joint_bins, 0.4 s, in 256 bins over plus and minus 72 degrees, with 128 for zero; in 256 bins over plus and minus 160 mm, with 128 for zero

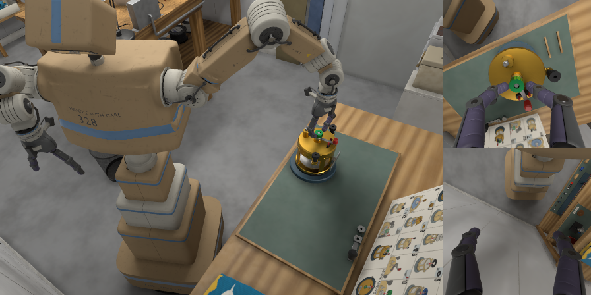R joints 134 13 -95 121 -70 38 114, 265 -101 286, 0 0 -100, 0 100 0, 126, tips 0 -74 146, 0 74 147. L joints -2 139 -108 102 19 38 42, -42 672 197, 0 0 -100, -70 71 0, 29, tips 0 23 146, 0 -23 146. Torso joints 485. Base. Camera 773 534 999, -66 -17 -74, -16 98 -8

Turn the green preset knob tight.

128 128 128 128 128 127 128 255 128 128 128 128 128 128 143 131 134 129 105 128 209 63 128 128 128 128 127 128 129 128 128 128
